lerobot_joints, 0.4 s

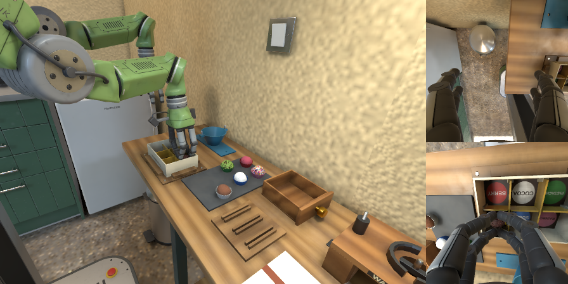R joints -29 -12 40 63 28 -112 -25, 427 -49 51, 5 -14 -99, 0 99 -14, 0, tips 19 -7 147, 18 7 147, -18 7 147, -18 -7 147. L joints 13 -29 75 54 137 124 -146, 445 277 157, 0 -1 -100, 0 -100 1, 126, tips 18 74 147, 18 -74 147, -18 -74 147, -18 74 147. Torso joints 846. Base. Camera 161 -583 388, 51 73 -45, 83 -56 3
{"right_j1.pos": -28.7, "right_j2.pos": -12.1, "right_j3.pos": 39.6, "right_j4.pos": 62.6, "right_j5.pos": 28.0, "right_j6.pos": -111.6, "right_j7.pos": -25.2, "right_grip.pos": 0, "right_thumb_x.pos": 18.6, "right_thumb_y.pos": -6.5, "right_thumb_z.pos": 146.8, "right_index_x.pos": 18.4, "right_index_y.pos": 7.3, "right_index_z.pos": 147.1, "right_middle_x.pos": -18.4, "right_middle_y.pos": 7.5, "right_middle_z.pos": 146.7, "right_ring_x.pos": -18.4, "right_ring_y.pos": -6.9, "right_ring_z.pos": 147.2, "left_j1.pos": 12.5, "left_j2.pos": -28.9, "left_j3.pos": 74.7, "left_j4.pos": 54.0, "left_j5.pos": 137.3, "left_j6.pos": 123.8, "left_j7.pos": -145.6, "left_grip.pos": 100, "left_thumb_x.pos": 18.4, "left_thumb_y.pos": 74.0, "left_thumb_z.pos": 146.6, "left_index_x.pos": 18.4, "left_index_y.pos": -74.1, "left_index_z.pos": 146.5, "left_middle_x.pos": -18.4, "left_middle_y.pos": -74.1, "left_middle_z.pos": 146.5, "left_ring_x.pos": -18.4, "left_ring_y.pos": 74.1, "left_ring_z.pos": 146.5, "t1.pos": 845.9, "forward.pos": 0.0, "left.pos": 0.0, "turn_left.pos": 0.0}

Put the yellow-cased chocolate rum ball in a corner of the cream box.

{"right_j1.pos": -28.7, "right_j2.pos": -12.3, "right_j3.pos": 40.1, "right_j4.pos": 62.8, "right_j5.pos": 28.3, "right_j6.pos": -112.2, "right_j7.pos": -25.0, "right_grip.pos": 0, "right_thumb_x.pos": 18.6, "right_thumb_y.pos": -1.4, "right_thumb_z.pos": 145.0, "right_index_x.pos": 18.4, "right_index_y.pos": 0.2, "right_index_z.pos": 144.4, "right_middle_x.pos": -18.4, "right_middle_y.pos": 1.2, "right_middle_z.pos": 144.0, "right_ring_x.pos": -18.4, "right_ring_y.pos": 0.2, "right_ring_z.pos": 144.4, "left_j1.pos": 12.5, "left_j2.pos": -28.9, "left_j3.pos": 74.7, "left_j4.pos": 54.0, "left_j5.pos": 137.3, "left_j6.pos": 123.8, "left_j7.pos": -145.6, "left_grip.pos": 100, "left_thumb_x.pos": 18.4, "left_thumb_y.pos": 74.0, "left_thumb_z.pos": 146.6, "left_index_x.pos": 18.4, "left_index_y.pos": -74.1, "left_index_z.pos": 146.5, "left_middle_x.pos": -18.4, "left_middle_y.pos": -74.1, "left_middle_z.pos": 146.5, "left_ring_x.pos": -18.4, "left_ring_y.pos": 74.1, "left_ring_z.pos": 146.5, "t1.pos": 845.8, "forward.pos": 0.1, "left.pos": 0.0, "turn_left.pos": 0.0}
